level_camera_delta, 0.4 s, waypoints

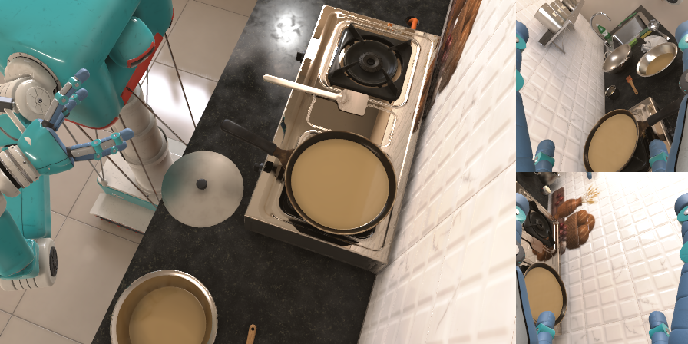R -229 643 377, 74 7 67, 65 -33 -68, 126, tips 0 -73 123, 72 0 123, 0 72 123, -72 0 123. L 54 702 781, -29 7 -95, -96 -5 29, 126, tips 0 73 123, 73 0 123, 0 -73 123, -73 0 123. Camera 1220, 2 92 40, 100 -2 0

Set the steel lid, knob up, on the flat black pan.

R501461500500500500500 L500461501
